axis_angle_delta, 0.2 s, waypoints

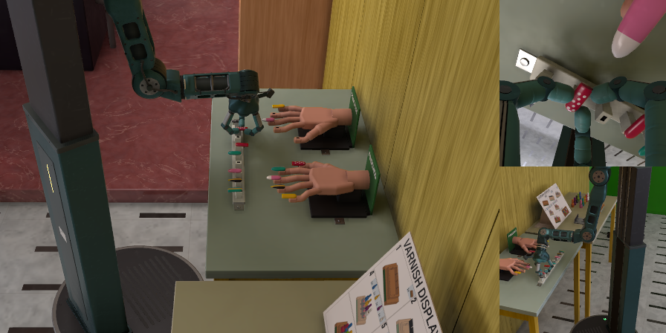R 402 -75 30, 0 8 -100, -58 -81 -7, 20, tips 0 -19 136, 16 9 135, -15 9 135. Base. Camera -514 -1333 1151, 47 62 -63, 81 -59 3

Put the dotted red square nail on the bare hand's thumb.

position: 0.0 0.0 0.2; gripper: 0.4; thumb: 0.0 0.3 -0.1; index: -0.2 -0.1 -0.1; middle: 0.2 -0.1 -0.1
base: 0.0 0.0 0.0
